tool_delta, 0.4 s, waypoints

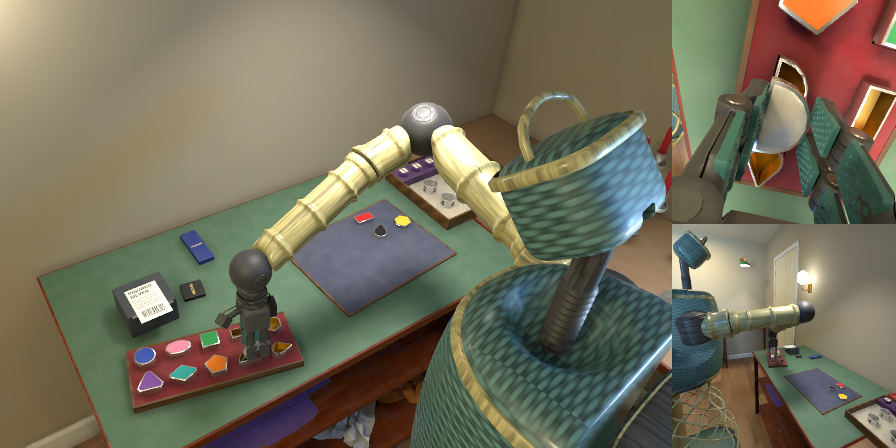R -133 1086 859, 0 100 0, -34 0 94, 34. Camera 1156, 3 65 76, 100 -4 0

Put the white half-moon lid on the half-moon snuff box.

R510499504500500500492
